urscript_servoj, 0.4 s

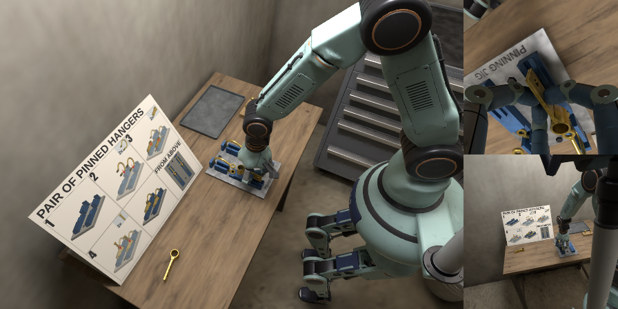R joints -2 20 123 -1 29 -12, 381 12 52, 0 0 -100, 97 24 0, 3, tips 0 -9 132, 10 6 133, -7 3 132. Torso joints 255. Base. Camera 343 540 861, 12 -59 -80, -98 -20 1
servoj([-0.0305, 0.3462, 2.1401, -0.0120, 0.5014, -0.2016])
rq_move(250)
set_thumb([0.000, -0.009, 0.132])
set_index([0.010, 0.006, 0.133])
set_middle([-0.007, 0.003, 0.132])
set_torso([0.255])
set_base([0.000, 0.000, 0.0000])

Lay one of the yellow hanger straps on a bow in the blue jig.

servoj([-0.0524, 0.3889, 2.1042, -0.1098, 0.5312, -0.1129])
rq_move(255)
set_thumb([0.000, -0.002, 0.127])
set_index([-0.001, 0.000, 0.125])
set_middle([0.004, -0.002, 0.124])
